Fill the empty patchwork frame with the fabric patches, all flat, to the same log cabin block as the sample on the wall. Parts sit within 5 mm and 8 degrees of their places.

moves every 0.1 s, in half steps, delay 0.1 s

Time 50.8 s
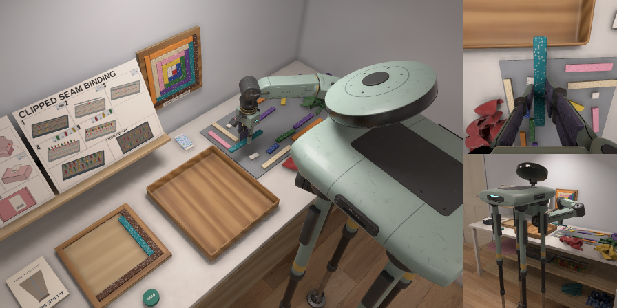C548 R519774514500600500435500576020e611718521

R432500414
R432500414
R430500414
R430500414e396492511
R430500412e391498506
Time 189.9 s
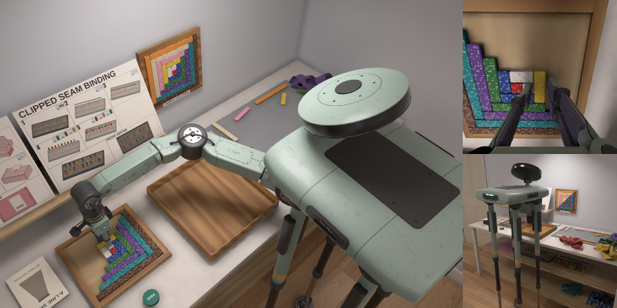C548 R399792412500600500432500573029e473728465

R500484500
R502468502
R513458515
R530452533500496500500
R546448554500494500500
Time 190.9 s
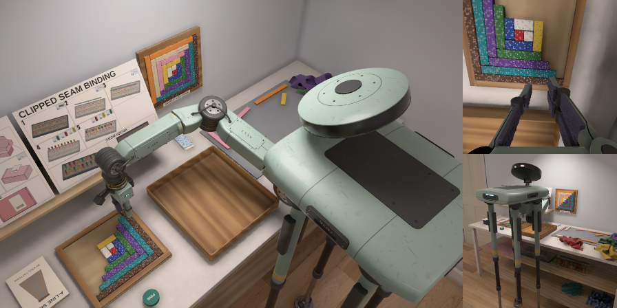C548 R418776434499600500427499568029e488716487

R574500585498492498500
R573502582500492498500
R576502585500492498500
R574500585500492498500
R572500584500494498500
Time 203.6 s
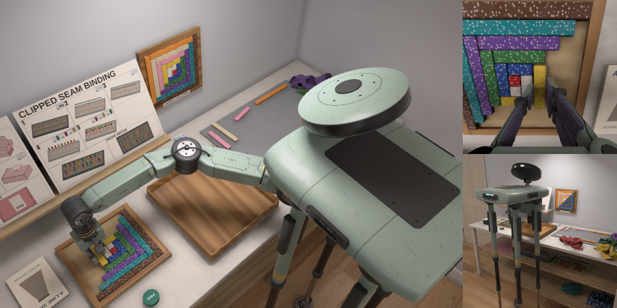C548 R397792399500600500426500432020e469731453

hold
R500500500500500500510
R500500500500500500508
hold
hold
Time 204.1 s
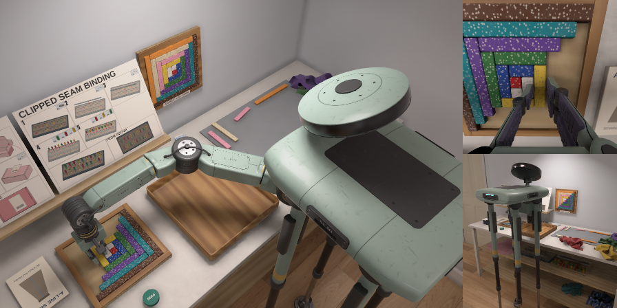C548 R397793399500600500426500432028e469731453

R500496500
R500484500
R502470502
R513458515500504500500
R528452532500510500500
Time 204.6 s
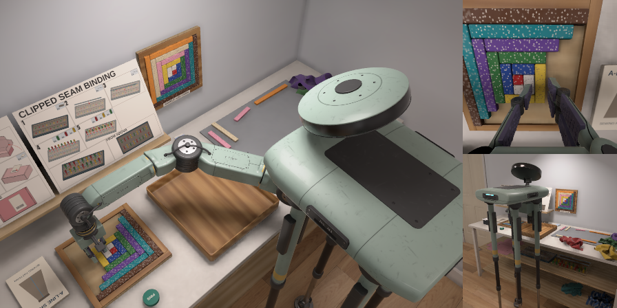C548 R397788399500600500426500433029e469730453

R544448552500516500500
R558448567500518500500
R566462577500518500500
R569480582500518498500
R571494584498520498500
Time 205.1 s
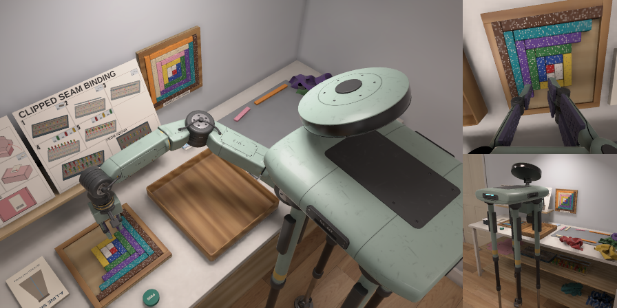C548 R411776415499600500417499444029e478721473

R571498584498520498500
R571500584500518498500
R570502586501518496500
R570502588501520496500e580486569
R568500587500520498500
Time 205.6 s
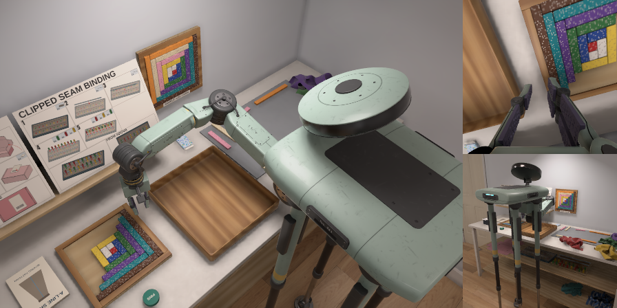C548 R430776438499600500409499459029e496717496

R567500589500520498500
R566500587498518498500
R566500587498518498500
R565500589500518498500
R562502586500518498500
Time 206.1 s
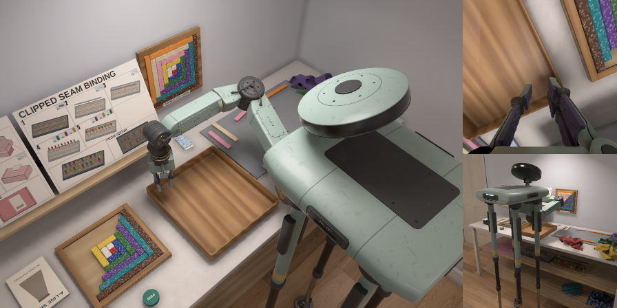C548 R448776462499600500403499476029e520715512

R563502589500520498500
R563500591500520498500
R563500593500518498500
R561500590500518500500
R559500590500518500500
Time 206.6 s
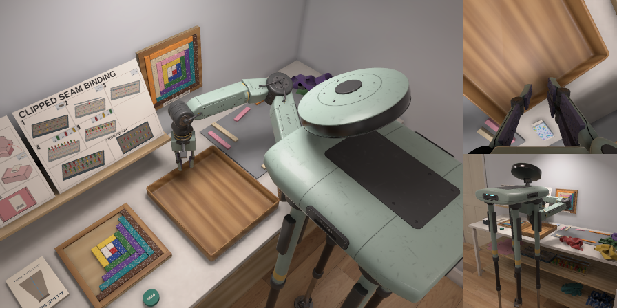C548 R465776486500600500400500494029e546716520

R559500590500518498500
R559500592500520498500
R557500591502520498500
R557500591502518498500
R559500592500518500500
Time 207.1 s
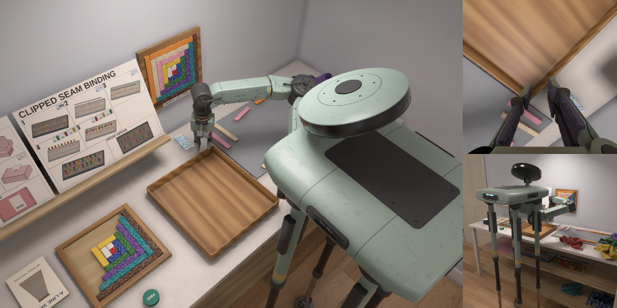C548 R480776511500600500401500512029e569719521

R558500594500518500500
R556500595500518498500
R554500593502518498500
R554500593502520500500
R554500595500520500500
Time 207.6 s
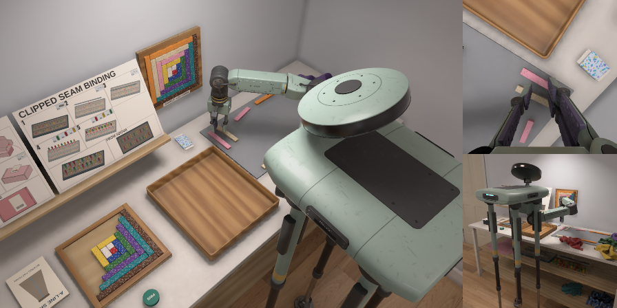C548 R496776536500600500404500528029e583721518

R552502594500518498500
R552502592502518498500
R550504594502518500500
R550510594502518500500
R547530591502518498500
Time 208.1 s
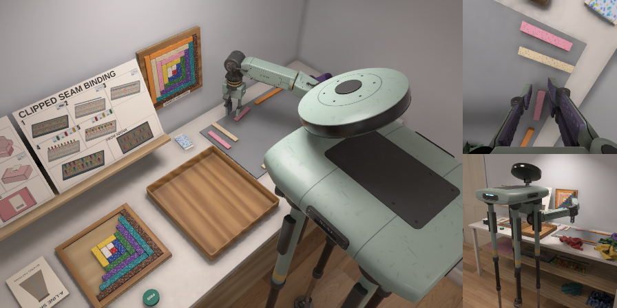C548 R510777562500600499411500545029e588723517

R542546582502518498500
R532550564502516500500
R521544545502514500500
R511530527502510500500
R503514513
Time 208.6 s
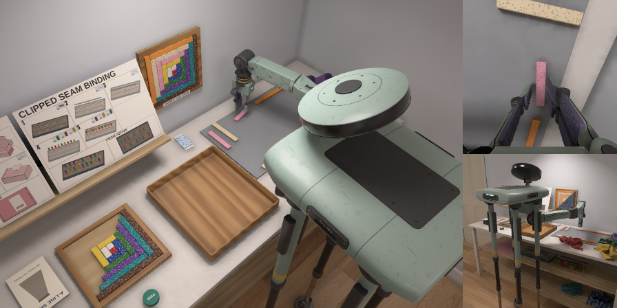C548 R519788580500600500418500558029e586730519

R502504502
hold
R500500500
hold
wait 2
R500520500
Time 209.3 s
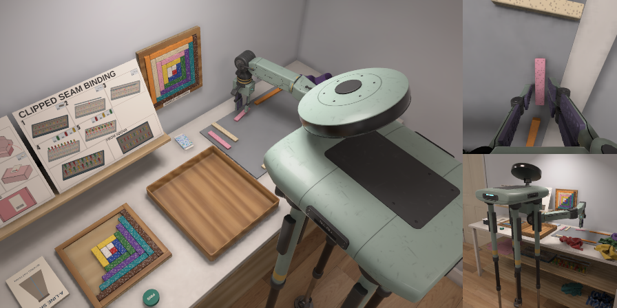C548 R520789580500600500419500558029e586731519

R502536502
R502536502
R500522500
R500510500
R500504500
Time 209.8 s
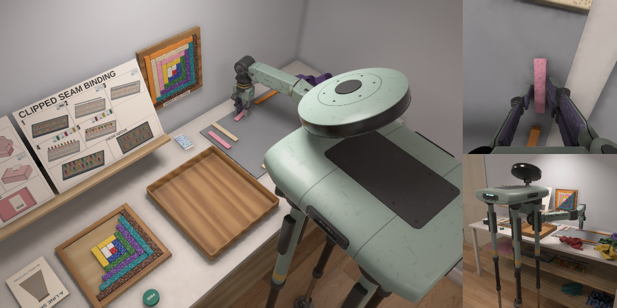C548 R520795581500600500419500558029e586734519

R500502500
R500500500500500500482
R500500500
hold
hold
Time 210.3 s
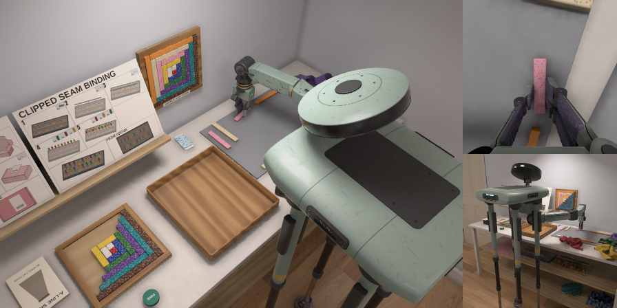C548 R520796581500600500419500558021e586734519

hold
hold
hold
hold
hold
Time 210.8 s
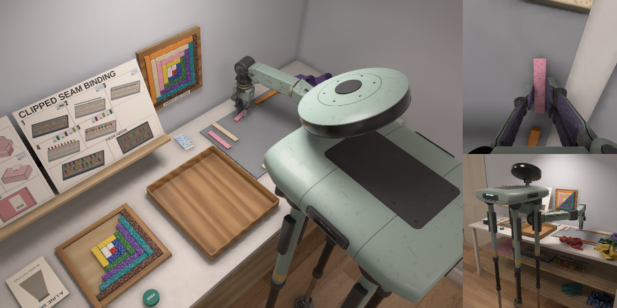C548 R520796581500600500419500558020e587734519

hold
R500480500
R498458498
R491444484500502500500
R482444468
R470438449500502498500
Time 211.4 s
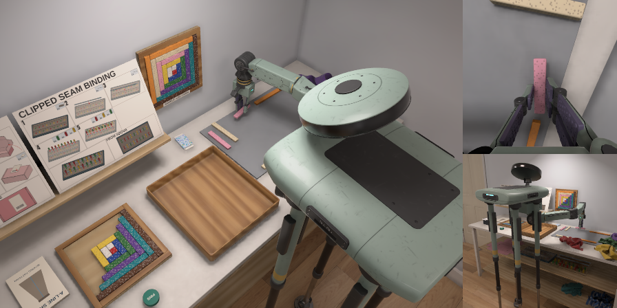C548 R519788579500600500419500559020e587730519

R459434432498502500500
R451450420498504500500
R449470412
R444488407498502500500
R441496408
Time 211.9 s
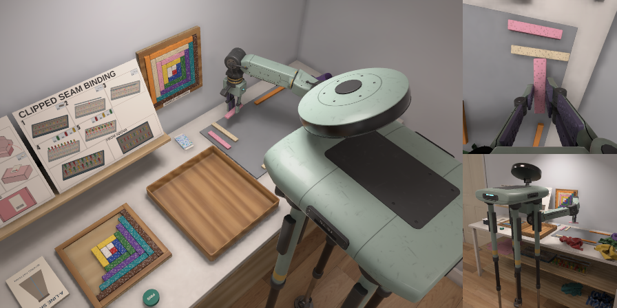C548 R508775560500600501421500561020e587721517

R438500406498504502500
R440500406
R441500408500502500500
R439500410500502500500
R435500407498504500500
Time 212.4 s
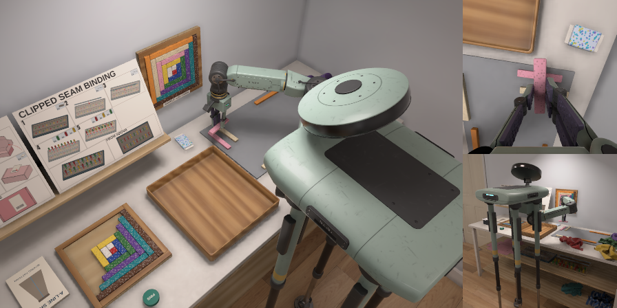C548 R492774535500600501422500563020e581718518

R435500407
R437500409498502502500
R435500409500502502500
R435500411500504502500
R434500413e421510506
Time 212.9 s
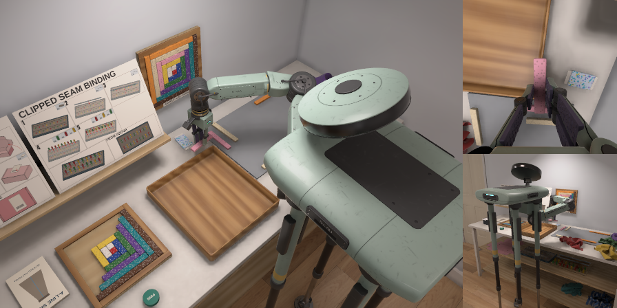C548 R475774511500600500424500565020e565714520

R435500411498502500500e415516505
R433502411500502500500e411504496
R430500412500504500500
R432500414
R432500414500502502500
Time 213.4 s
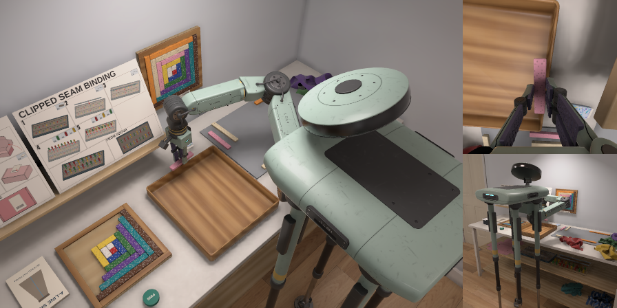C548 R457774487501600500426500567020e541714519

R430500414500502502500
R428498414500504502500
R429500416
R429500418500502502500
R428500416500502502500
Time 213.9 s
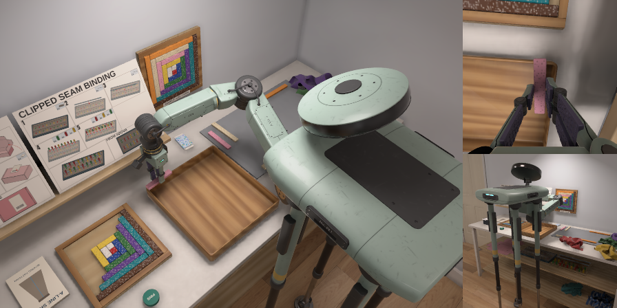C548 R438774464501600500428500569020e516713509

R425500417500504502500
R425500419
R425500419500502502500
R425502419500502502500
R424506421500504502500
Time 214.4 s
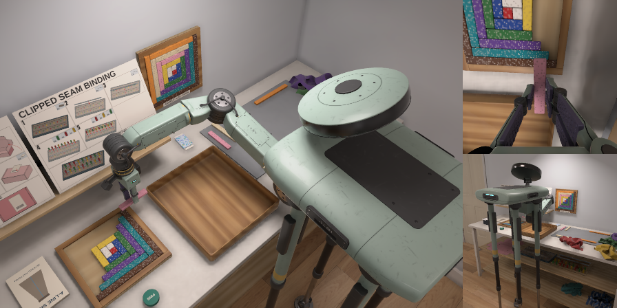C548 R418774441501600500429500571020e493714492

R426516425
R429536428500502502500
R436556436500502502500
R450558455502504502500
R464550468
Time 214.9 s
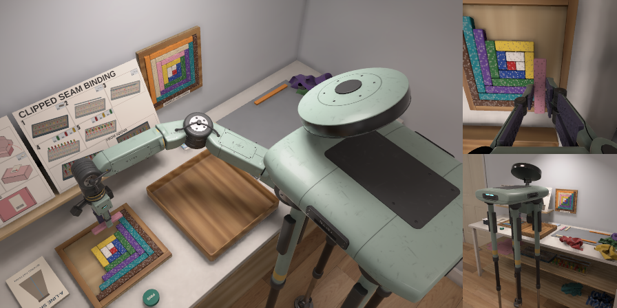C548 R400781421501600500431501573020e476722469

R479532483
R489516494
hold
R500502502
hold
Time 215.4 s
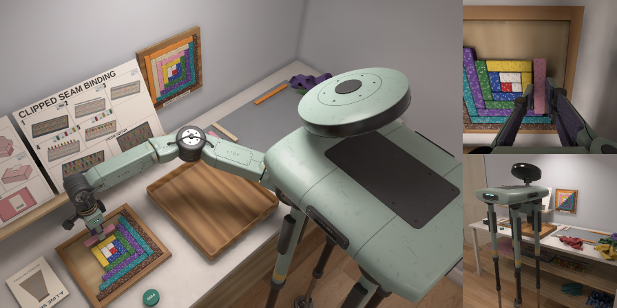C548 R394789416500600500432500574020e472727461

hold
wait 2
R500508500
R500514500
R502516500
R502512500
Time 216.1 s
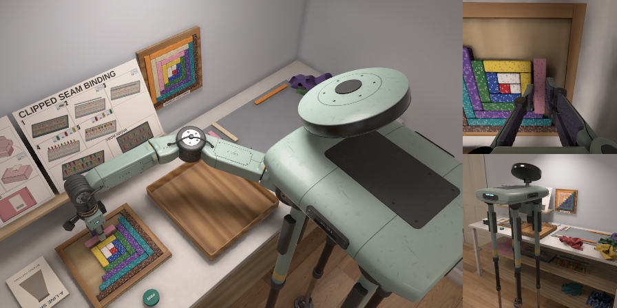C548 R394791416500600500432500573020e472727462

R506508501
R510506500
hold
hold
hold
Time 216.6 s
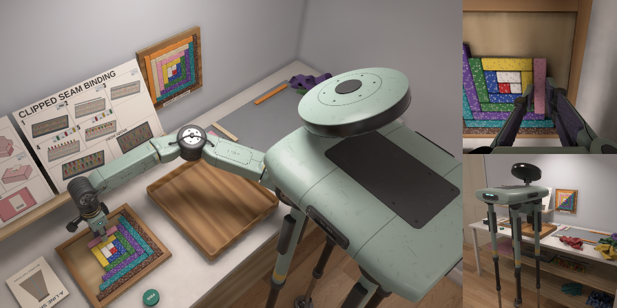C548 R396793417500600500432500573020e473728464

R500500500500500500510
R500500500500500500508
hold
hold
R500492500
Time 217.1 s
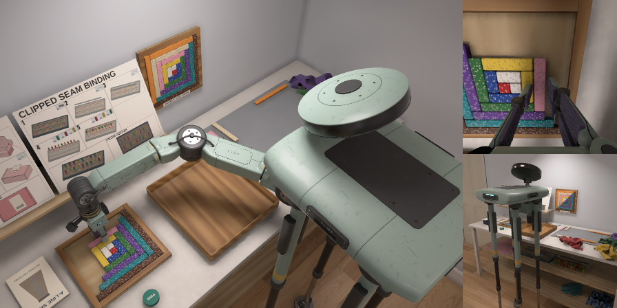C548 R396792417500600500432500573029e473728464

R500476500
R509462506500504500500
R527454518500510500500
R546450534500518500500
R564446548498524500500
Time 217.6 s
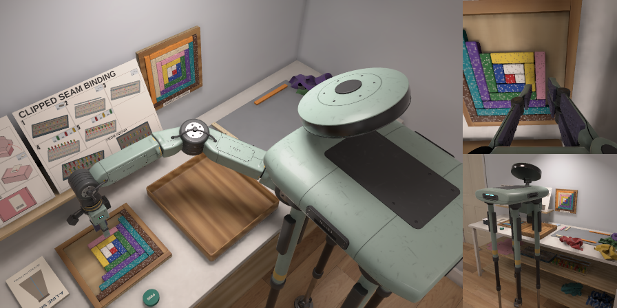C548 R399784419500600500436500577029e474724466

R576456557498526500500
R585472564500526498500
R588488567500528498500
R586496567500528498500e571500584
R588500569498528498500e573512582
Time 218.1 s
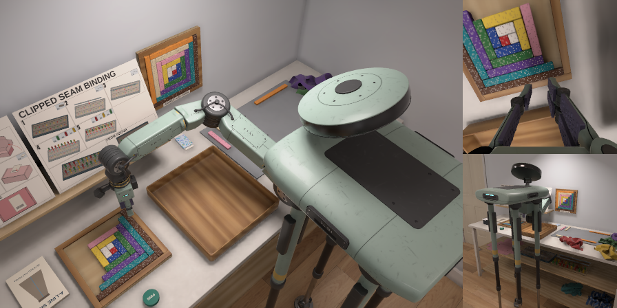C548 R420776435499600500457499590029e491713488

R586502569498526498500
R587500571500526498500
R587500571500528498500
R584500568498528498500e588520559
R583502572498528498500e591530555
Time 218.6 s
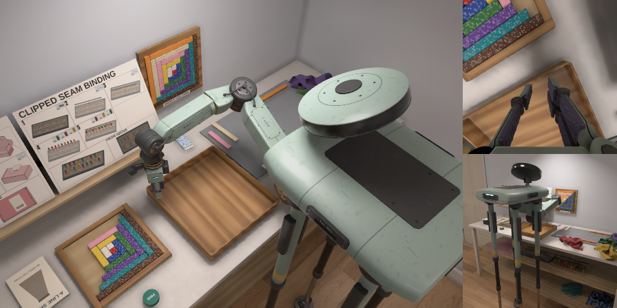C548 R444776454499600500481500598029e513712507

R583502574500526498500e597514544
R583500574500526498500
R581500574500528498500
R578500577500528498500
R578500579500528498500
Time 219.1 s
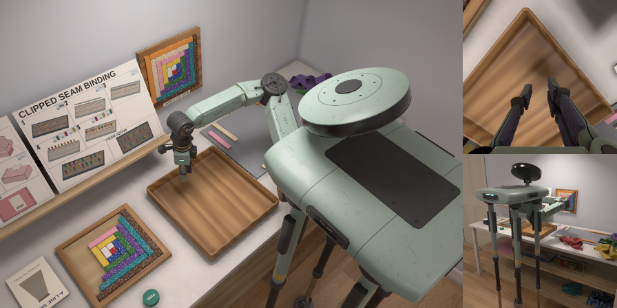C548 R466776474499600500506500600029e541716519

R576500579498526498500
R573500580498526498500
R571500582500526498500
R568500586500528498500
R565500591500528498500e585514485
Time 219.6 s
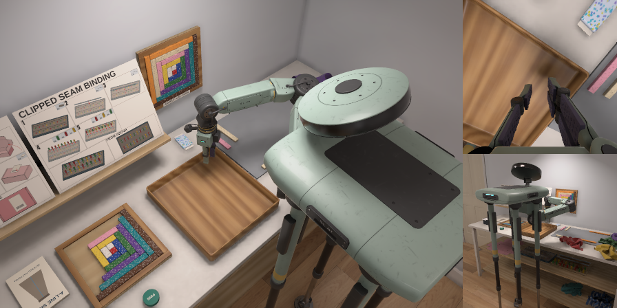C548 R486776496500600500531501595029e570717520

R556500593500526498500e570518486
R550500596502526500500e554514485
R536504601502526500500e539506488
R519508604500526498500e513504497
R497520602500528498500e488510508
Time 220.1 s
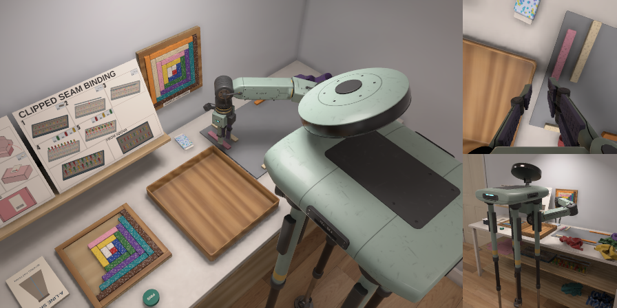C548 R498776522499600499553501585029e588721516

R475538593502528498500
R461548572502524500500
R460548547502520500500
R470536528504516501500
R481522512502510500500
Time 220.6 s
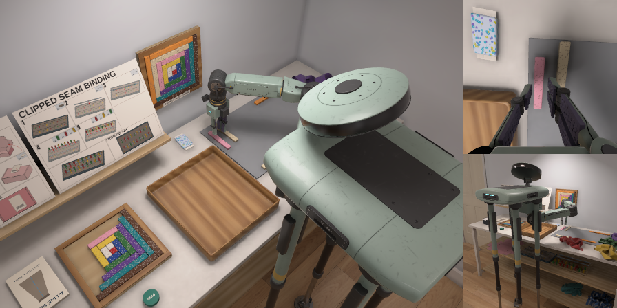C548 R492787541500600499571501571029e580726520

R489510504502504500500
hold
hold
hold
hold
R500518500
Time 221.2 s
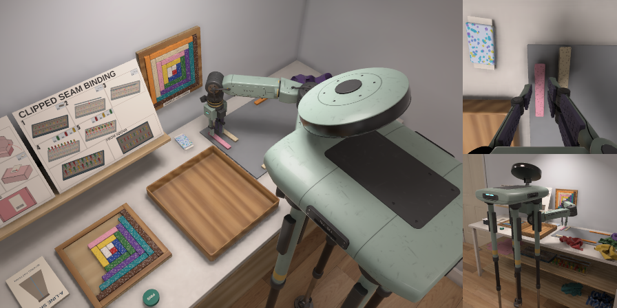C548 R490789542500600500573500568029e578727521

R500536500
R500534500
R500522500
R498512500
hold
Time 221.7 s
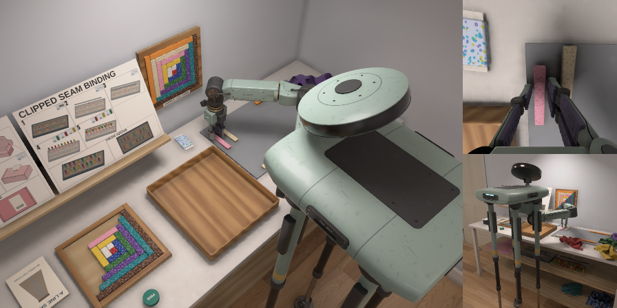C548 R490795542500600500573500568029e578730521

hold
R502500500500500500482
hold
R500500500
hold
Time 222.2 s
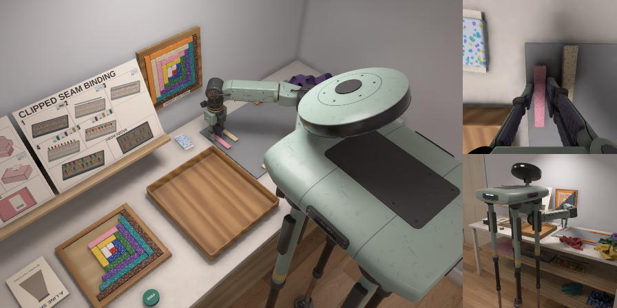C548 R490796542500600500573500568021e578730522

hold
hold
hold
hold
R500478500
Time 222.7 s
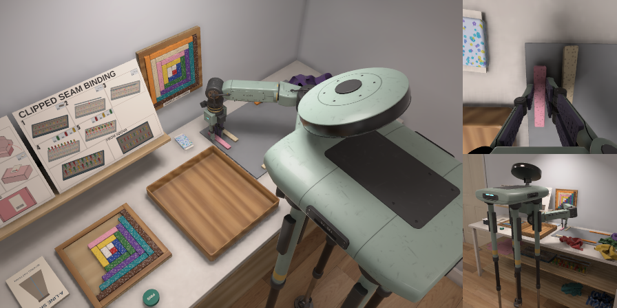C548 R490796542500600500573500568020e578730522

R502456498
R515446489
R530444475
R538438457
R538436436
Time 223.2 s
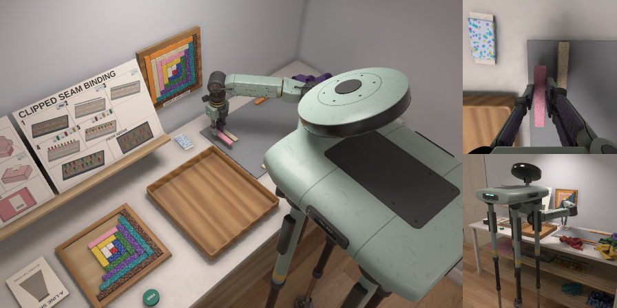C548 R493785540500600500573500568020e581725520

R525452417
R508470404
R486486397
R470496396e472488507
R457500399
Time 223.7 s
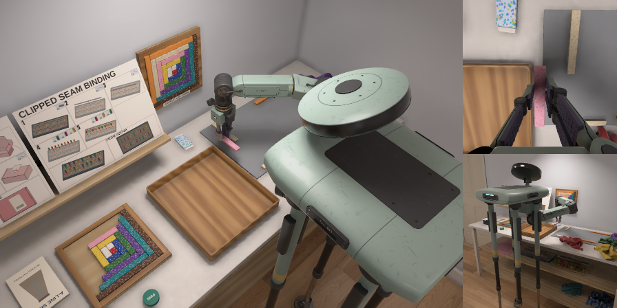C548 R497774518500600501573500568020e588716515

R450502406
R442500406
R437500407e412502519
R434500413e402520521
R431500416e398510512
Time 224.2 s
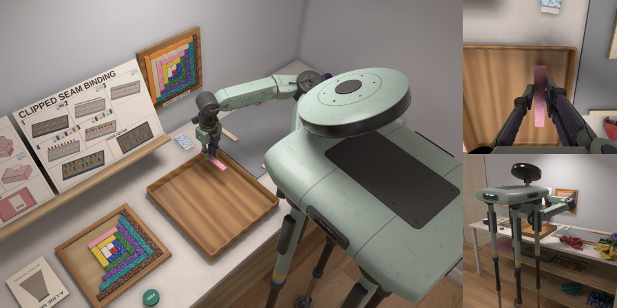C548 R484774492500600500573499568020e570713519

R429500416e394492499
R429500418
R427500420e390506488
R424500421e386526487
R424500421500502502500e391516475
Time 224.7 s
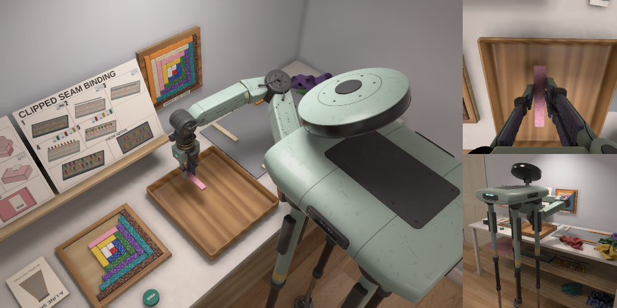C548 R465774470501600500573499568020e541713518

R424500423
R424500425
R420500424
R419500426
R419500426
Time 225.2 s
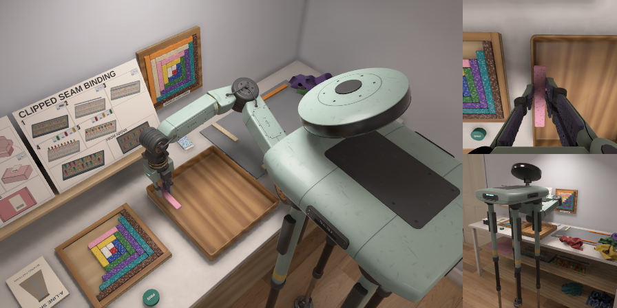C548 R444774449501600500574499568020e512714507

R421500429
R420500431
R418500430
R416500430
R418498432
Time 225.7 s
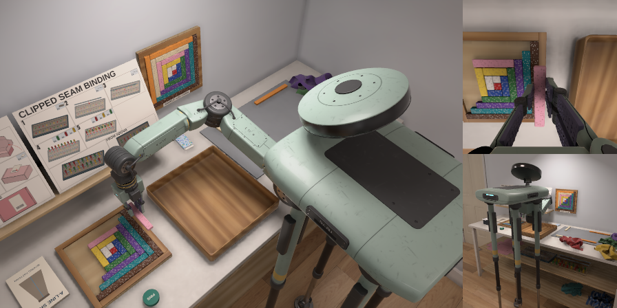C548 R422774429501600500574499568020e490715488

R418500434
R418508434
R420518434
R423538439
R429554447
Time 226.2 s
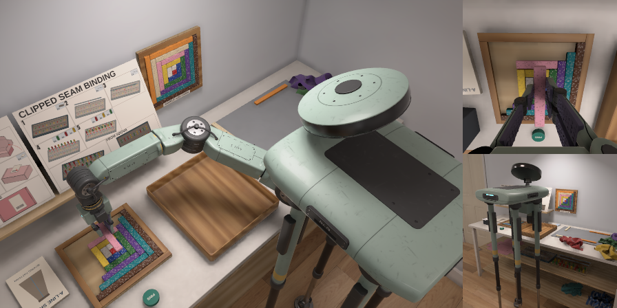C548 R401776410501600500574499568020e474720462

R447556460
R462548474
R476532487
R487516495
R494504501
